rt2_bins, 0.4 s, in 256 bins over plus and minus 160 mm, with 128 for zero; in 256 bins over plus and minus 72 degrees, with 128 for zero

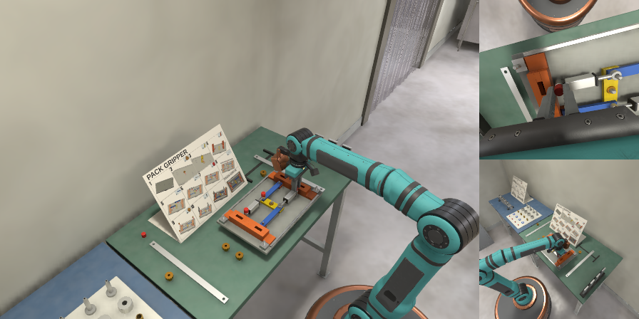R 500 -111 110, 0 0 -100, 1 100 0, 16. Base. Camera -21 850 1130, 50 -59 -63, -77 -63 -2

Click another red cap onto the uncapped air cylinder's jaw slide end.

0 128 128 131 128 128 128 189 128 128 128
